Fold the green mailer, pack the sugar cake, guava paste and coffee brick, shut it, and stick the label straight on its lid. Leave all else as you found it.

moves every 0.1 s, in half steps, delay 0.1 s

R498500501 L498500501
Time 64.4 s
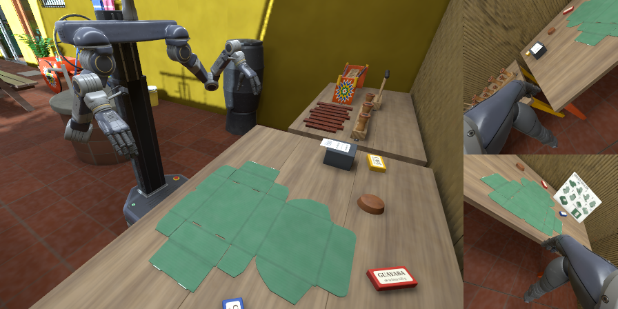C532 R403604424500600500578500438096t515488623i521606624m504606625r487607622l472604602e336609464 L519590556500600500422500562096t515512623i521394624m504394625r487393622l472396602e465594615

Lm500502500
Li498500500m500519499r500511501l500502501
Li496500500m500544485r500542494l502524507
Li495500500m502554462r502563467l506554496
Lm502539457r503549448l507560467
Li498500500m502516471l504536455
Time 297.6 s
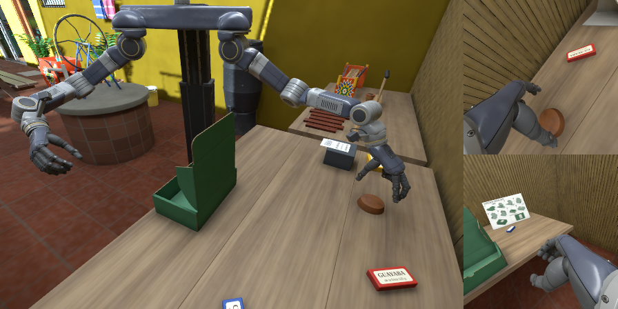C532 R377597393576565499507491401041t515519624i521575625m504575625r488576622l472578609e332570496 L613615386500600500442500581096t515512623i524394624m506394625r490460566l479461559e562569476

L525576518
L514574511
L505560506500500500500
L503540503
L500520503
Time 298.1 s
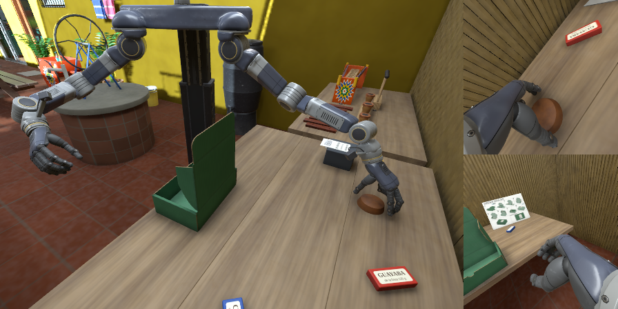C532 R377597392576565499507491401041t515519624i521575625m504575625r488576622l472578609e332570496 L618634389500600500442500581096t515512623i524394624m506394625r490460566l479461559e559572473

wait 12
Lm500501501
hold
hold
hold
hold
hold
hold
hold
hold
Lm500500499
hold
hold
Lm500501500
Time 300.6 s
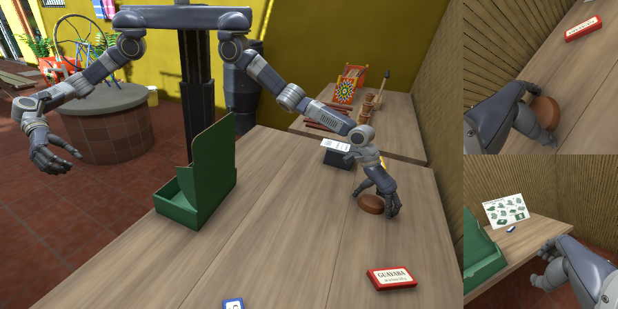C532 R377597393576565499507491401041t515519624i521575625m504575625r488576622l472578609e332570496 L618637389500600500442500581096t515512623i524394624m506394625r490460566l479461559e558573473

hold
Lm500501501
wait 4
Lt500494501i500504501m500503500
Lt500490501i500508501m500505500
Lt500491501i500508501
Lt500493500i500505500m500505500
Lt500498500i500505500m500506500
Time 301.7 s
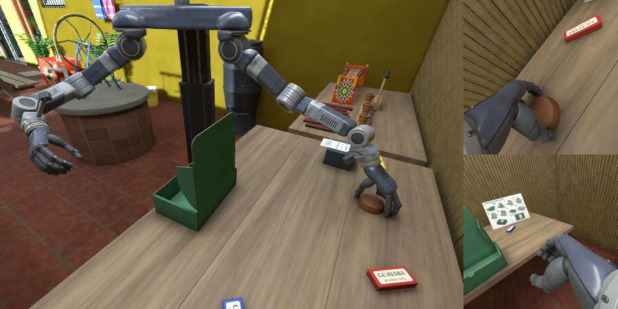C532 R377597393576565499507491401041t515519624i521575625m504575625r488576622l472578609e332570496 L618636389500600500442500581086t515502624i524404626m506398625r490460566l479461559e558573473

Li500505500m500506500
Li500505500m500506500
Li500505500m500506501
Li500505500m500506501
Li500501500m500506500
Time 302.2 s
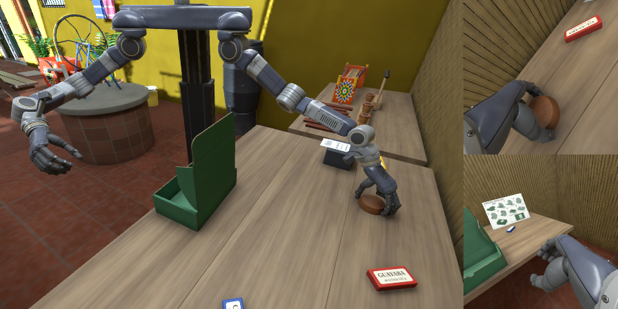C532 R377597393576565499507491401041t515519624i521575625m504575625r488576622l472578609e332570496 L618636389500600500442500581079t515501624i524410625m506405625r490460566l479461559e558573473

Li500499500
Lm500505500
Lm500505500
Lt500497500m500501500
Lt500493501i500503500m500502500
Lt500488501i500505500m500504500r500500497l500500498
Lt500486501i499506500m500507500l501500497
Lr500500497
